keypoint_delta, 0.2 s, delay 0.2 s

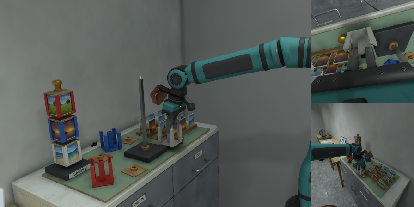R 39 420 1178, -21 97 15, -59 0 -81, 19. Camera 520, -1 26 97, 100 6 0

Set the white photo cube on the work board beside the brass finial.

R500510499489499486511499516
